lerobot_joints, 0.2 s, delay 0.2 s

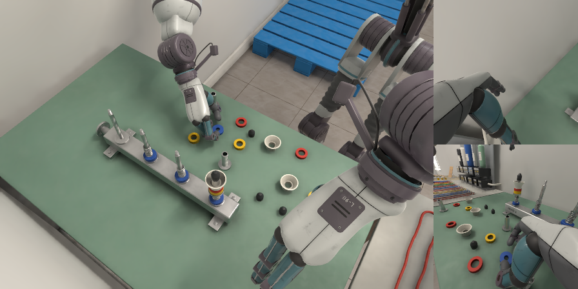R joints 82 62 -101 106 111 -27 -18, 537 -174 21, -33 33 -89, 71 71 0, 25, tips 24 26 133, 25 89 135, 9 54 92. L joints 66 43 -34 112 43 -95 39, 729 242 323, 0 0 -100, -100 0 0, 119, tips 21 13 152, 30 -130 154, 6 -130 154. Torso joints 523. Base. Camera 900 271 794, -35 -43 -83, -77 64 -2
{"right_j1.pos": 82.2, "right_j2.pos": 62.1, "right_j3.pos": -101.0, "right_j4.pos": 105.9, "right_j5.pos": 110.8, "right_j6.pos": -27.3, "right_j7.pos": -17.6, "right_grip.pos": 21, "right_thumb_x.pos": 24.1, "right_thumb_y.pos": 26.4, "right_thumb_z.pos": 133.5, "right_index_x.pos": 25.0, "right_index_y.pos": 88.6, "right_index_z.pos": 135.2, "right_middle_x.pos": 8.6, "right_middle_y.pos": 54.2, "right_middle_z.pos": 92.3, "left_j1.pos": 66.1, "left_j2.pos": 43.1, "left_j3.pos": -33.8, "left_j4.pos": 111.7, "left_j5.pos": 42.6, "left_j6.pos": -94.9, "left_j7.pos": 39.2, "left_grip.pos": 100, "left_thumb_x.pos": 21.3, "left_thumb_y.pos": 13.5, "left_thumb_z.pos": 151.9, "left_index_x.pos": 30.0, "left_index_y.pos": -129.6, "left_index_z.pos": 153.6, "left_middle_x.pos": 5.8, "left_middle_y.pos": -130.1, "left_middle_z.pos": 154.5, "t1.pos": 522.6, "forward.pos": 0.0, "left.pos": 0.0, "turn_left.pos": 0.0}

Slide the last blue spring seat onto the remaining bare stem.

{"right_j1.pos": 80.2, "right_j2.pos": 61.2, "right_j3.pos": -100.5, "right_j4.pos": 104.5, "right_j5.pos": 111.2, "right_j6.pos": -26.5, "right_j7.pos": -19.2, "right_grip.pos": 14, "right_thumb_x.pos": 24.2, "right_thumb_y.pos": 31.4, "right_thumb_z.pos": 133.5, "right_index_x.pos": 25.5, "right_index_y.pos": 80.8, "right_index_z.pos": 135.2, "right_middle_x.pos": 8.6, "right_middle_y.pos": 54.2, "right_middle_z.pos": 92.5, "left_j1.pos": 66.1, "left_j2.pos": 43.1, "left_j3.pos": -33.8, "left_j4.pos": 111.7, "left_j5.pos": 42.6, "left_j6.pos": -94.9, "left_j7.pos": 39.2, "left_grip.pos": 100, "left_thumb_x.pos": 21.3, "left_thumb_y.pos": 13.5, "left_thumb_z.pos": 151.9, "left_index_x.pos": 30.0, "left_index_y.pos": -129.5, "left_index_z.pos": 153.6, "left_middle_x.pos": 5.8, "left_middle_y.pos": -130.1, "left_middle_z.pos": 154.5, "t1.pos": 522.6, "forward.pos": -0.1, "left.pos": -0.1, "turn_left.pos": 0.0}
